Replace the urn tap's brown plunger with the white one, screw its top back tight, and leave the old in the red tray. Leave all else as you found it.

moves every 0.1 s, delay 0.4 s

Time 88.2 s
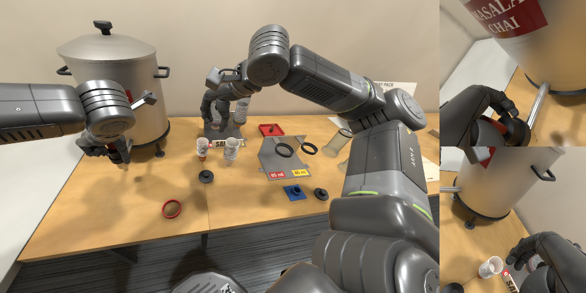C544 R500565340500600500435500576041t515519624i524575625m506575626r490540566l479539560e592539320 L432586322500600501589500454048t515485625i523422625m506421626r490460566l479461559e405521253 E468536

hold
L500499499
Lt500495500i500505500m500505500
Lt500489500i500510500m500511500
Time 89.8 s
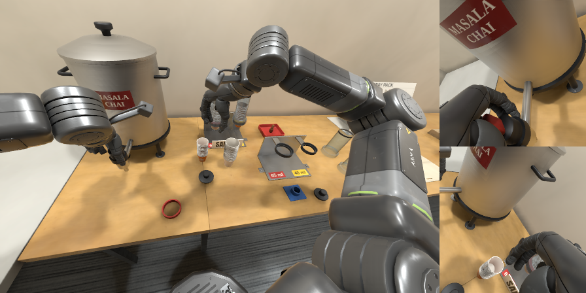C544 R500566340500600500435500576041t515519624i524575625m506575626r490540566l479539560e592539320 L432587322500600499556500417035t515479624i524428625m506428625r490460562l479461556e394524244 E468536

L500499499501540500500r500499498l500499498
L500498500501541500500e495538507
L500498500500545500500t500481496r499499499l500499498e502550518
L500499499500549500500
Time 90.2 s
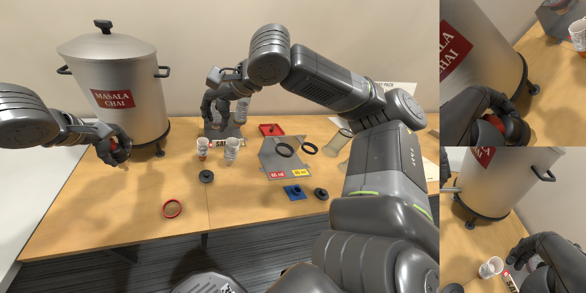C544 R500565340500600500435500576041t515519624i524575625m506575626r490540566l479539560e593539320 L433586322500600499487499401035t515479624i524428625m506428625r490460559l479460554e384531233 E468536

L500499499500551500500
L500499499500553500500r500499499
L501499499500548500500
L501499499500538500500e527495531
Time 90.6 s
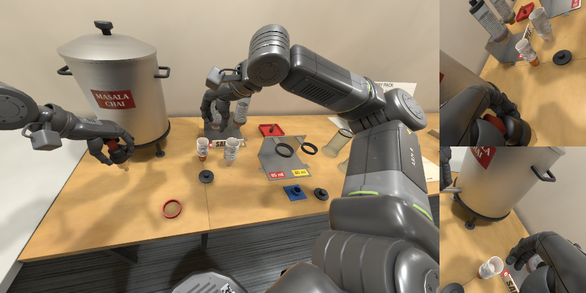C544 R500565340500600500435500576041t515519624i524575625m506575626r490540566l479539560e593539320 L432587322500600500431500427035t516479625i524429625m506429625r490459557l478459552e382548237 E468536

L501498499500523501500
L501498499500510501500
hold
hold
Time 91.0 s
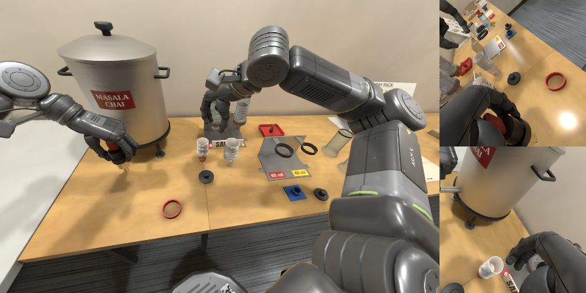C544 R500566340500600500435500576041t515519624i524575625m506575626r490540566l479539560e592539320 L432587322501600500400501493035t516479625i524428625m506429625r490458556l478458551e391554250 E468536

Lt498483496m501507498
L501498499500499501500t499492498i499504499m500503499
Lt500501500i500499500m499500500
L500498499500497501500m499499500
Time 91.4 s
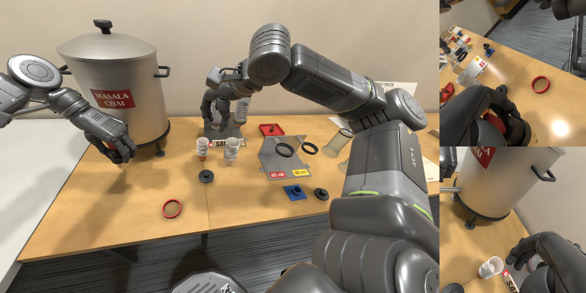C544 R500565340500600500435500576041t515519624i524575625m506575626r490540566l479539560e593539320 L432587322501600500401501514035t516479625i524428625m506429625r490458556l478458551e396552255 E468536

L500499499499487501500t500501500i500498500m500498500
L500499499499475501500t500501500i500498500m500497500
L499499498500461501500t500503500i500496500m500496500e474497470
L499499497500451501500t500504500i500496500m500496500r500500503l500501504
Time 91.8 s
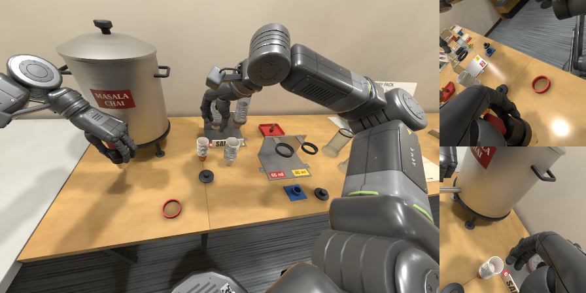C544 R500565340500600500435500576041t515519624i524575625m506575626r490540566l479539560e593539320 L433586322501600500401501513038t517481625i524427625m505428625r490458556l478458551e395552255 E468536

L500499497501448500500t499503500m501497500r500501504l500501503e476486464
L501499498501449500500t499501500r500500505l501502506e484467468
L501498499501454500500t499499500r500501505l500501503e494455477
L500499499500458499500r500500503l500500503
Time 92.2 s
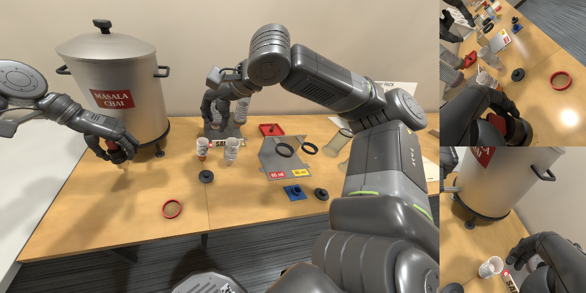C544 R500565340500600500435500576041t515519624i524575625m506575626r490540566l479539560e593539319 L432587322499600499405499468045t516484625i524424625m505424625r490458556l478458551e389552247 E468536

L500499499500460499500r500500502l500500502e506467494
L499499499500460500500r500500502
L500498499501460500500l501500501
L501499499500457500500l501500501
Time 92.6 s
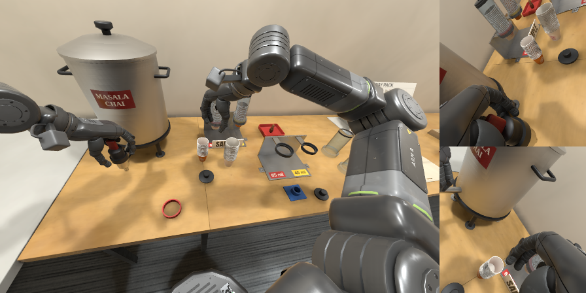C544 R500565340500600500435500576041t515519624i524575625m506575626r490540566l479539560e592539320 L433587322499600500451500413048t515485625i524422625m506422625r490459563l478460557e382540234 E468536

L500499500500451500500r500501501e526480525
L500498500500447500500
L500498499500444500500r500501501e538484534
L500498499500445500500
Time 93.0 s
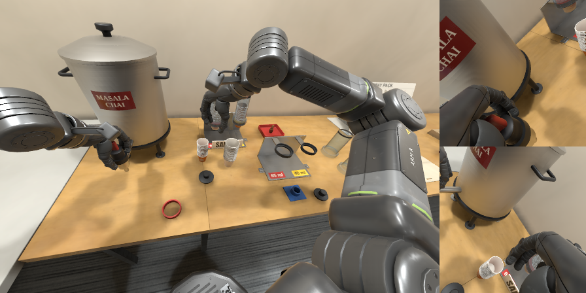C544 R500566341500600500435500576041t515519624i524575625m506575626r490540566l479539560e592539320 L432588322500600500509500400048t515485625i524422625m506422625r490459565l478460558e385528235 E468536

L500499499500445500500
L500500498499448500500e536503530
L501499498499458500500
L501498498500471500500
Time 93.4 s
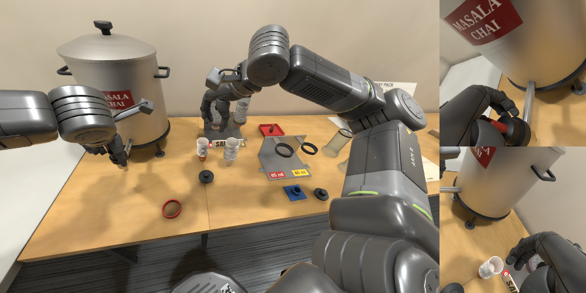C544 R500565340500600500435500576041t515519624i524575625m506575626r490540566l479539560e592539320 L432587322500600500577500436048t515485625i524422625m506422625r490460566l479460559e398520246 E468536

L500499498500486500500
hold
hold
hold
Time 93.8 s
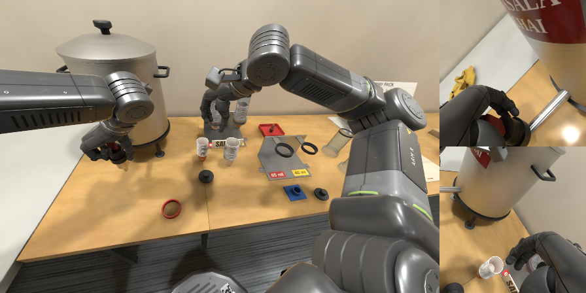C544 R500565340500600500435500576041t515519624i524575625m506575626r490540566l479539560e592539320 L432586322500600500600500500048t515485625i524422625m506422625r490460566l479460559e412520258 E468536

Lt500495500i500505500m500504500
L500499499500502500500t500489500i500510500m500510500
L500499499500513500500t500488500i500512500m500512500
L500499499500526500500t500494500i500503500m500503500
L500500498500539499500t500493498i499502499m500502498r500500499e476494480
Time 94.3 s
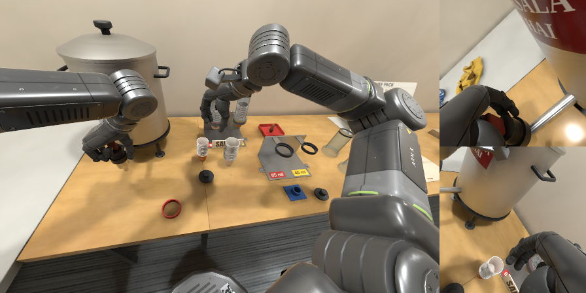C544 R500565340500600500435500576041t515519624i524575625m506575626r490540566l479539560e592539320 L432586322500600500600500507047t515485625i524422625m506422625r490460566l479460559e414521260 E468536

L500500498500549499500t501485496i498505498m500505497r500500497l500500498
L500499498500554500500t501481495i499508498m500508497e463501468
L500499499500554500500t501482496r500500497l501500497
L500499499501556499500t500482496i499510498m500509498r500500497e463514466
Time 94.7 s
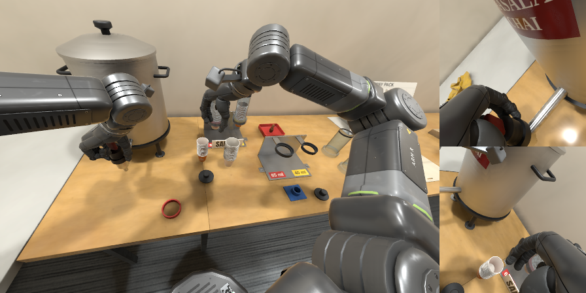C544 R500565340500600500435500576041t515519624i524575625m506575626r490540566l479539560e592539320 L432586322499600500599501487037t515480626i525429626m506428626r490460566l479460559e411520257 E468536

L500499499501554499500r500500497l501499498
L500499499501548500500r500500497l500500498e478514477
L499499499500544500500
L499499499500541500500r500499497l500500498
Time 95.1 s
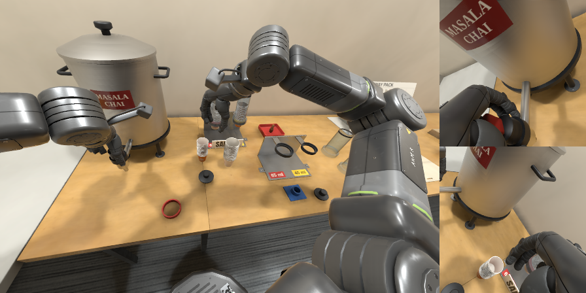C544 R500565340500600500435500576041t515519624i524575625m506575626r490540566l479539560e592539320 L432587322500600499553499415036t516478625i524428625m506427625r490460563l479460556e396521244 E468536

L500499499501540499500
L500499500501539499500e491540505
L500499500500542500500r499499498l500499498e496552514
L499499499500546500500
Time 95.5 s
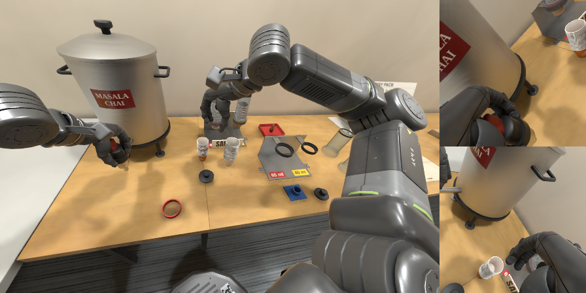C544 R500565340499600500435500576041t515519624i524575625m506575626r490540566l479539560e592539320 L433587322500600499485499401036t515479625i524428625m506427625r490460559l479460554e385527234 E468536

L500499499500549500500
L500499499500551501500i499508498r500498499l500499499
L500499499500551500500
L500499500500543500500
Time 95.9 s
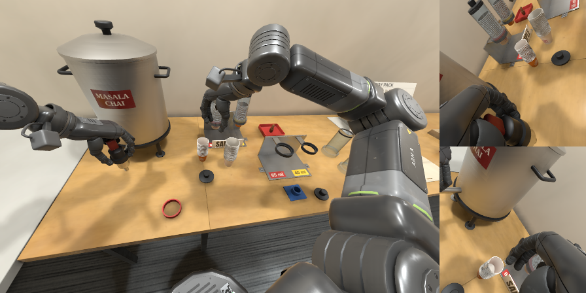C544 R500565340500600500435500576041t515519624i524575625m506575626r490540566l479539560e593539320 L433587322500600500430500428036t516479625i524429625m506428625r490459557l478459552e381544235 E468536

L501499499500530500500
L501499499500516501500
Lt498481495
hold
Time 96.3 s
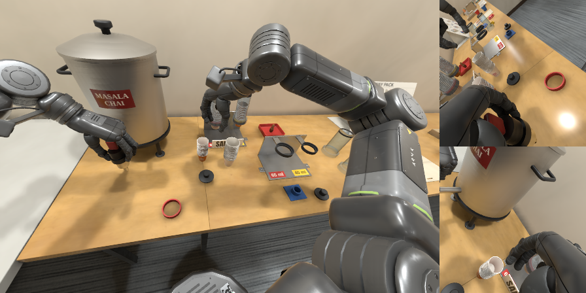C544 R500565340500600500435500576041t515519624i524575625m506575626r490540566l479539560e592539320 L432587322501600500400501493036t516479625i524428625m506428625r490457556l478458551e390552249 E468536

hold
Lt498488497i499506499m500505498
Lt500497500i500501500m500501500
Lt500501500i500499500m500499500
